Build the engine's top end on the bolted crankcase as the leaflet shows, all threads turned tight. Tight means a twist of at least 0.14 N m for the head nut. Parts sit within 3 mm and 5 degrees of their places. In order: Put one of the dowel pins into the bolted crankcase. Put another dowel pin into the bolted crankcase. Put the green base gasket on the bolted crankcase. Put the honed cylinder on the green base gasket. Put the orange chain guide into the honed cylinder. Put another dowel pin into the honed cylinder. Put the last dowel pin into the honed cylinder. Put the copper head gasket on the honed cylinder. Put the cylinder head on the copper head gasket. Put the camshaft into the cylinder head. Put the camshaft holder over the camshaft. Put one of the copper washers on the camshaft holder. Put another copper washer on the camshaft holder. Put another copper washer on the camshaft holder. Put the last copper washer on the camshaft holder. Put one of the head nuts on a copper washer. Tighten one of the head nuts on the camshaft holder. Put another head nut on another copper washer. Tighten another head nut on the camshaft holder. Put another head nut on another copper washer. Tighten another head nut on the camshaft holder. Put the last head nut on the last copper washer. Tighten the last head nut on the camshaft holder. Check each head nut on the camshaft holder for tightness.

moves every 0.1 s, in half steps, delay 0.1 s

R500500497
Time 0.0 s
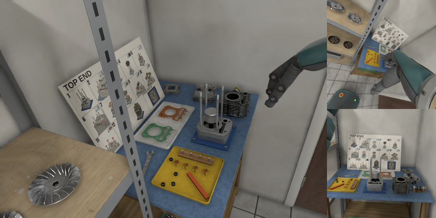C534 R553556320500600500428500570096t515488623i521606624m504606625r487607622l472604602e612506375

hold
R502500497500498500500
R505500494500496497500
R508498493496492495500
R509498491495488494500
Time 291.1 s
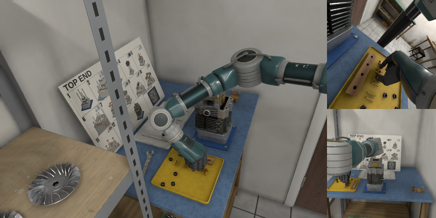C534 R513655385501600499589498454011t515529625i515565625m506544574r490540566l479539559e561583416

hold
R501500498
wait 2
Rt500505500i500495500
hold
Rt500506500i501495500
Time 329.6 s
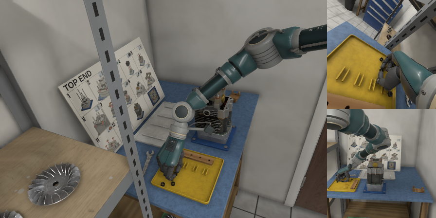C534 R494660381497600495446494416002t517534607i519559608m507543575r490541566l479539560e574570420

R501492498m500500497r500500497l501500497
R501484498m500500497r500500497l500500497
R501480498
R504478498500498500500t501503499m500500497r500501497l500501498e498482506
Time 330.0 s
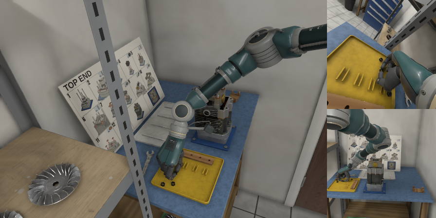C534 R494658381497600495446494416002t517534606i518558608m507543570r490540562l479539556e574569421

R511468505500486500500
R520452513500470500500
R538436530500450500500m500501498l500501499
R553420540500434500500e512464522
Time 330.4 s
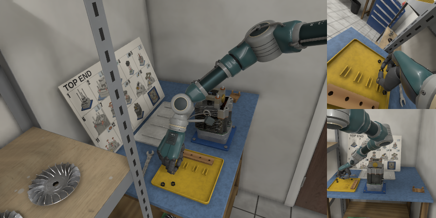C534 R497652383498600495456494411002t518534606i518558608m507543568r490541560l479540554e575564424

R562414548500426500500e508456520
R564414548499426497500e506456516
R564416548499426497500e506456513
R566418549499426497500e502456511
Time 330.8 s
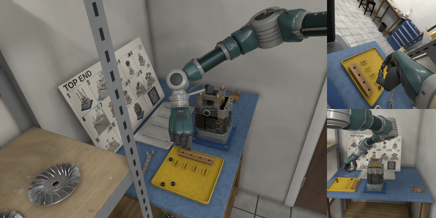C534 R507637392499600495498495400003t518534606i518558608m507544566r490541559l478541553e578556429

R566418549499426497500e505454511
R567418552499426497500e509454511
R568418550499424497500e514456512
R566420549499428497500e520454513
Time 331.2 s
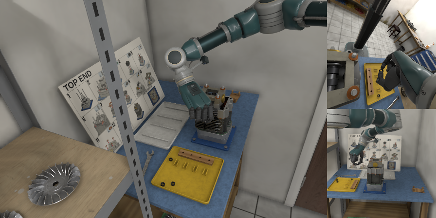C534 R523618404502600495556495417003t518534606i518558608m507544566r490541559l478541553e581545432

R555434539501438498500
R542450530501452498500
R527470518502472497500
R512486508502486497500
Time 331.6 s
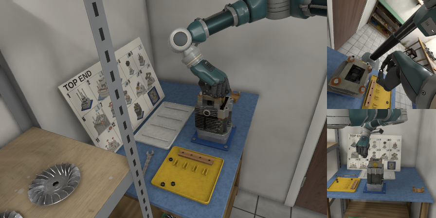C534 R535604413503600497586496450003t518534606i518558608m507544566r490541559l478541553e586537435

R504494501
hold
hold
hold
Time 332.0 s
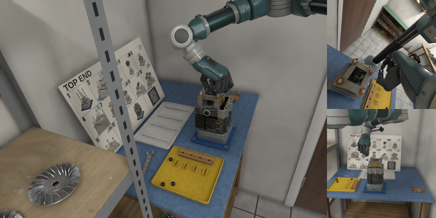C534 R536602415505600498589495455003t518534606i518558608m507544566r490541559l478541553e586536436

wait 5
R504506512
R508512524
R508512524
R506508516
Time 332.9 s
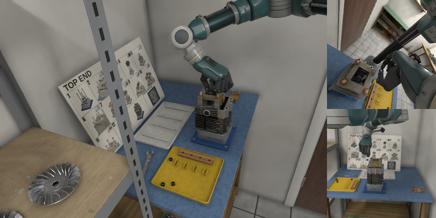C534 R536603417505600498589495455003t518534606i518558608m507545566r490541559l478541553e587537436

R504506505
R501508498
R499508497
R501508498
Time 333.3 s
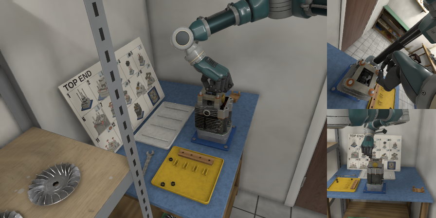C534 R537605420505600498589495455003t518534606i518558608m507544566r490541559l478541553e588538436

R502508497
R502508497
R502506497
R499506497
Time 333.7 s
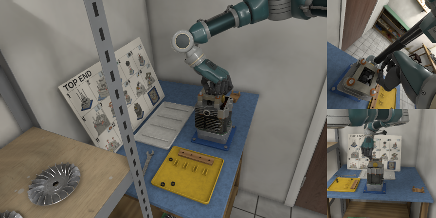C534 R537607420505600498589495455003t518534606i518558608m507544566r490541559l478541553e588539436

R499506497
hold
hold
hold
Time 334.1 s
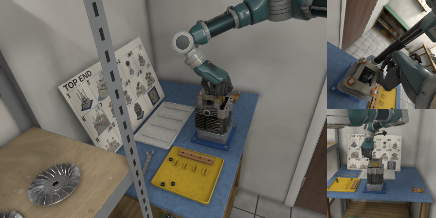C534 R537608420505600498589495455002t518534606i518558607m507544566r490541559l478541553e587540436

R502500497500516500500e505496503
R502500497500534500500
R502500497500556500500
R502500497502576501500
